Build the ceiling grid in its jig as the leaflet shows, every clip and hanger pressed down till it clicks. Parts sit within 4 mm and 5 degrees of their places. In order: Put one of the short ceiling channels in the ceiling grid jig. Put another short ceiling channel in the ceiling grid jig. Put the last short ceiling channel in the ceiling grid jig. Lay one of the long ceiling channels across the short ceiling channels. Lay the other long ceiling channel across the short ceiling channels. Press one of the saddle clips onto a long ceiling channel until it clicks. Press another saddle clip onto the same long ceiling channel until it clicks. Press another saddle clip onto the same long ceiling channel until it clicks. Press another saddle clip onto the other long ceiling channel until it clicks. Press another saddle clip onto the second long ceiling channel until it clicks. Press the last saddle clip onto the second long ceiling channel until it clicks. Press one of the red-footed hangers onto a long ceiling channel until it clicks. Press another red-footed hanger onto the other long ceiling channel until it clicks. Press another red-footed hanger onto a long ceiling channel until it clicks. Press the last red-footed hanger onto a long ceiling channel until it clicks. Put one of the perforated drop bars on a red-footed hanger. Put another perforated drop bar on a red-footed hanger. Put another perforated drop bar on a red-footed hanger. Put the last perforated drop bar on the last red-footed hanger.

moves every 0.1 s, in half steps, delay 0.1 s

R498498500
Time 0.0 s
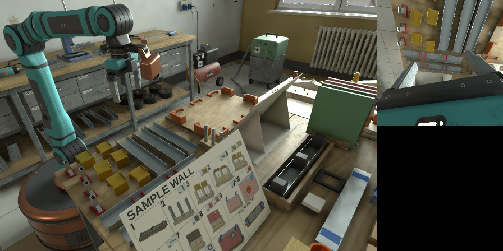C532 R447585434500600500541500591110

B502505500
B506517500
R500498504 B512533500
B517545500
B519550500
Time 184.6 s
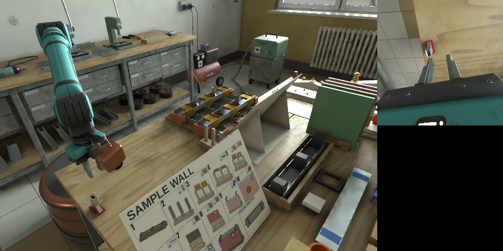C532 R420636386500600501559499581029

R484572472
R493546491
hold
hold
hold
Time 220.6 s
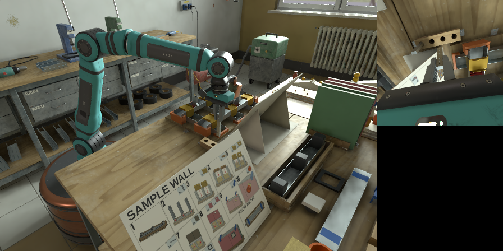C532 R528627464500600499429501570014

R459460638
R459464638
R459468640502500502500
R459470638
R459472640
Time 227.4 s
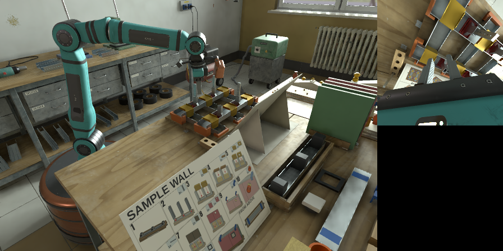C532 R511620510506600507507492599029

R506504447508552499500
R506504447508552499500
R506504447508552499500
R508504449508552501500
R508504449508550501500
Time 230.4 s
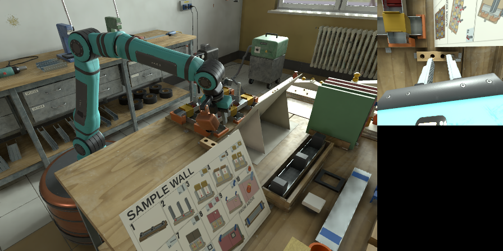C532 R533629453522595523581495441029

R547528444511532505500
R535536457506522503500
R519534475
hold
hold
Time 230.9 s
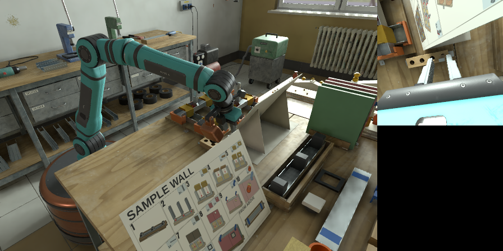C532 R539635445523594525571501430029

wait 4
R500498502
hold
R500498504
hold
R498498502
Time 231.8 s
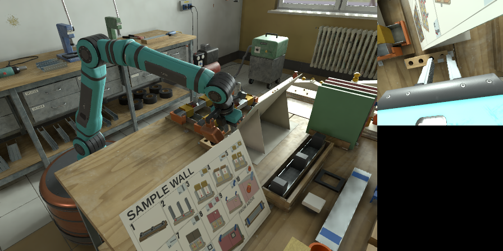C532 R540635445524594524571500430029

hold
hold
R498512500
R498528500
R498542500
R498544500
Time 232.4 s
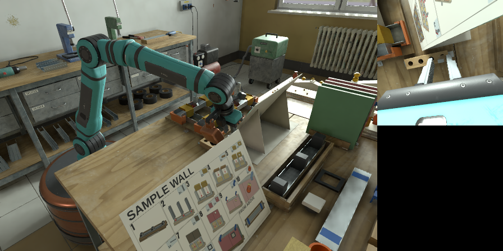C532 R539638445524594524571500430029

R498532500500500498500
hold
hold
R498498502500500500471
hold
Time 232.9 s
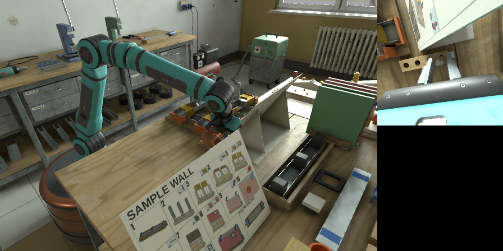C532 R539643445524594524571500430029

hold
hold
R498494500
R498482500
R498462500
R498436500
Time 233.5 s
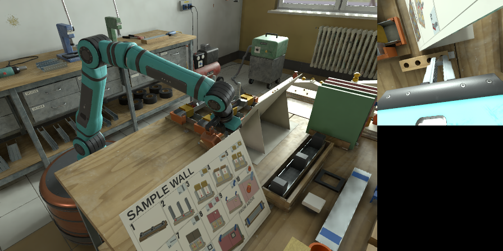C532 R539642445524594525571500430014

R495416507
R485414524
R470420548
R454434580
R444444604
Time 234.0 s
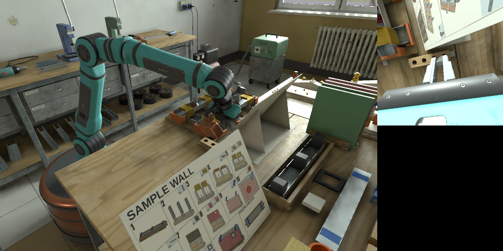C532 R537628448524594524571500430014

R451452625
R464454635
R485454641
R499454641
R511454642
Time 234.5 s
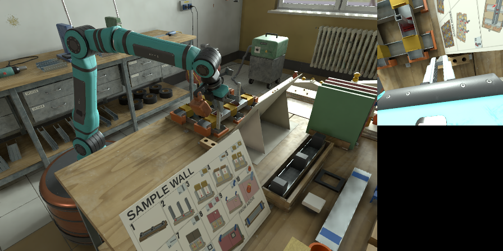C532 R530619473524594524571500430014

R519456641
R526458642
R527460640
R526466630
R522478612
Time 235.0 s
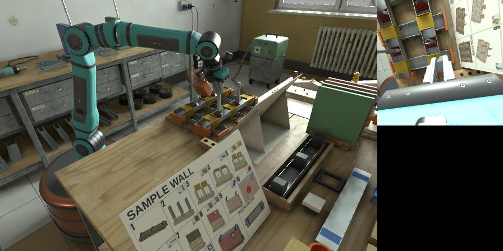C532 R535611500524594524571500430014

R516498581
R510514551
R503516526
hold
R498502502
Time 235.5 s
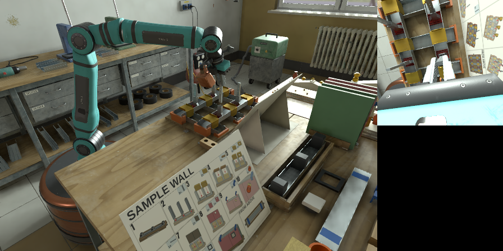C532 R538612513524594524571500430014

hold
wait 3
R496496497
hold
hold
hold
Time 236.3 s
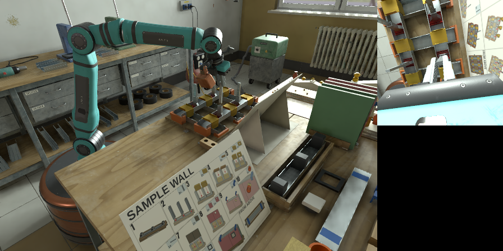C532 R538612513524594524571500430014

R498498498
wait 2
R498512498
R498526500
R498538500
R498542500
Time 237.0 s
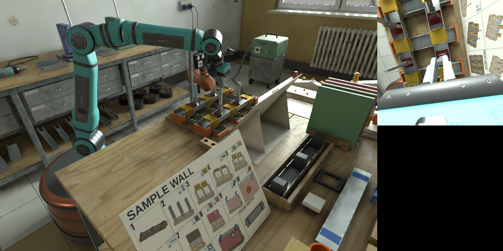C532 R538616513524594525571500430014

R498540498
R496542499
R498540498
R498536498
R498524500
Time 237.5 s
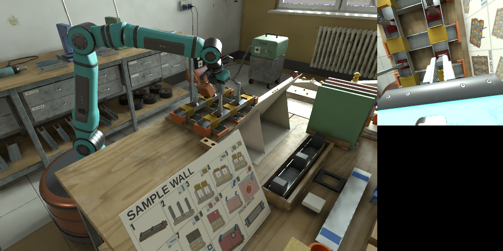C532 R538624513524594525571500430014

R498512500
hold
hold
R498500498500500500512
hold
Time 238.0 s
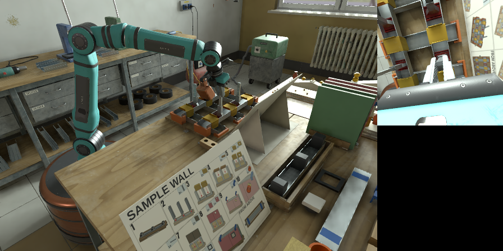C532 R538626513524594524571500430026

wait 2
R496494500
R496482500
R496464500
R496438499
R492414499
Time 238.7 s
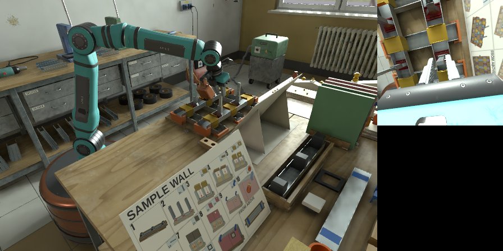C532 R538625513524594524571500430026

R474394499
R454384502500500500534
R434392502
R426406503
R432432502
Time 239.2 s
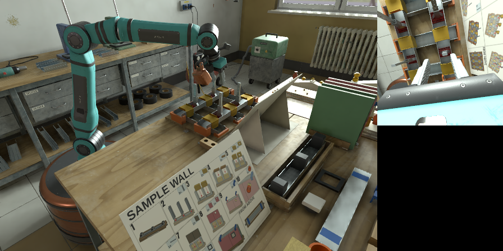C532 R531604513524594524571500430060

R446450503
R466470500
R482484500
hold
hold
